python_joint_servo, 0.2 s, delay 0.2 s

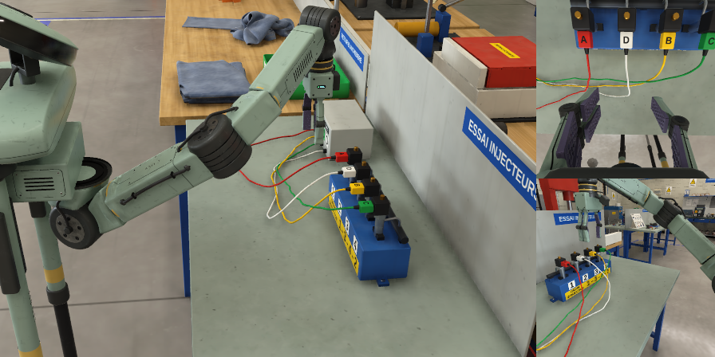R joints 26 122 -74 67 -64 115 -130, 738 127 273, 1 0 -100, 1 -100 0, 69. Torso joints 534. Base. Camera 465 -1215 889, 11 87 -48, 99 -12 1
arm.servo_j([0.459, 2.130, -1.288, 1.166, -1.125, 2.001, -2.266])
arm.gripper.move(0.069)
torso.move(0.534)
base.move(0.000, 0.000, 0.000)

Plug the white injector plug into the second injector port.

arm.servo_j([0.465, 2.141, -1.286, 1.169, -1.107, 2.008, -2.261])
